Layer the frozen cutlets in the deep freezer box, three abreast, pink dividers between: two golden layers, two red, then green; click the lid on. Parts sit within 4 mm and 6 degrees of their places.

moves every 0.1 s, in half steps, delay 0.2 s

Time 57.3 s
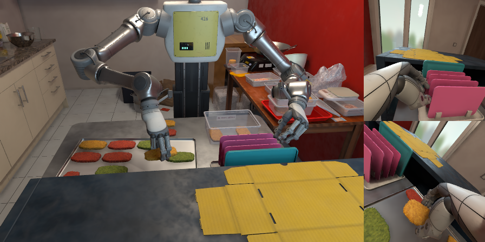C529 R483628429501600498538498408056t513514634i526586635m507586635r489545562e401575506 L586624443434568468473519594015t516465634i526434635m506434636r489457571e642610567

R556482578502460499500
R558482577502460499500
R559482574502460499500
R560486573502460499500
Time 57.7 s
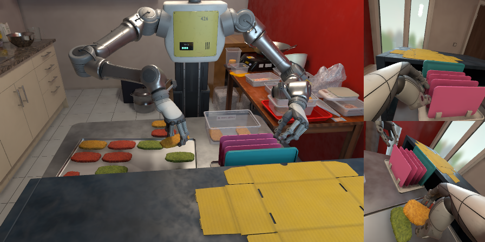C529 R495625445501600498563498422056t513514634i526586635m507586635r489545562e399572507 L586624443434568468473519594015t516465634i526434635m506434636r489457571e642610567

R562488573502460499500
R563490570499460498500t500508500e525486478
R567494568499460498500e532488474
R568496566502460499500t500509500e542492472
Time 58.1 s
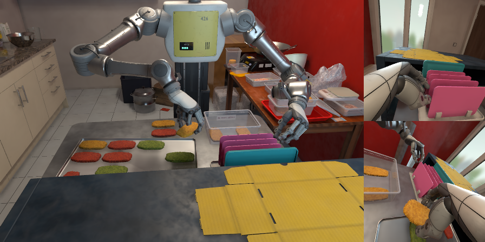C529 R506622458501600499580498440056t513514634i526586635m507586635r489545562e401570504 L586624443434568468473519594015t516465634i526434635m506434636r489457571e642610567

R571500564502460499500t500509499m499496499e550498470
R572500561502460499500e554496469
R571502562500462500500e558496469
R571500562500462500500t500509499
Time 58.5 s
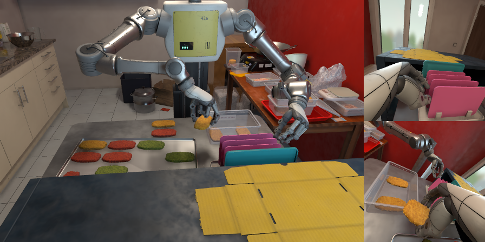C529 R522622473502600499595498469056t513514634i526585635m507586635r489545562e409568499 L586624443434568468473519594015t516465634i526434635m506434636r489457571e642609567

R567502559502464499500t500509500
R559500552502468499500t500509500
R548500542499472498500t500509500
R536500534499480498500t500509499
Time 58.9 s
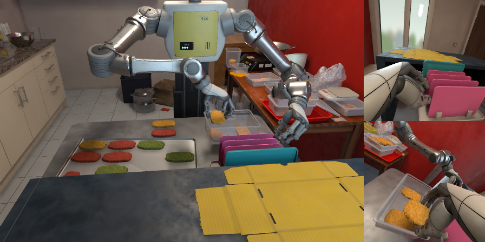C529 R537623485502600500600498495056t512514634i525585635m507586635r489545562e422567492 L586624443434568468473519594015t516465634i526434635m506434636r489457571e642609567

R522498523502486499500t500509499
R511498515502492499500t500509499
R503498507t500508499
Rt500508499
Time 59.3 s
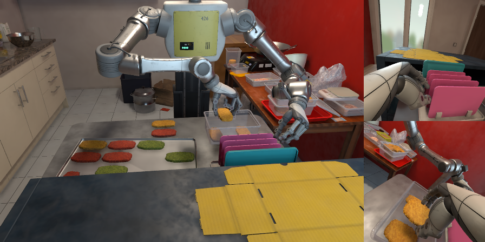C529 R544623491502600500600498508056t512514634i525585635m507586635r489545562e430567489 L587624443434568468473519594015t516465634i526434635m506434636r489457571e642610567

Rt499509499
Rt499509499
Rt499509499
Rt499509500
Rt499509500
Rt499509499
R496498502t499509499
